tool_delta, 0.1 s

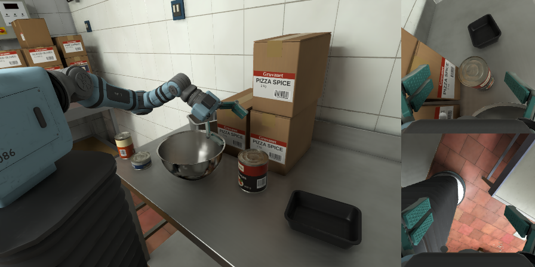R -285 244 68, 0 100 0, -23 0 -97, 120. L 82 306 630, 72 61 -33, -64 41 -64, 120. Camera 521, -4 44 90, 100 9 0

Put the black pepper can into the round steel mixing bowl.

R500500500 L494500508497488483500
